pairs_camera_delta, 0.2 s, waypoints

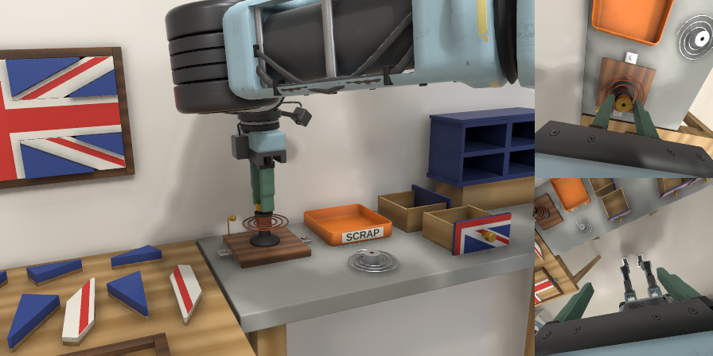R 349 -209 525, 4 97 25, 98 -8 16, 110. L -7 38 780, 4 97 25, 33 22 -92, 34. Camera 317, -4 -97 -25

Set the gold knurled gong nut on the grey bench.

R: position x=+0 y=+0 z=+0 | L: position x=+0 y=+0 z=+0 rotation rx=+1.5 ry=+28.5 rz=+7.6
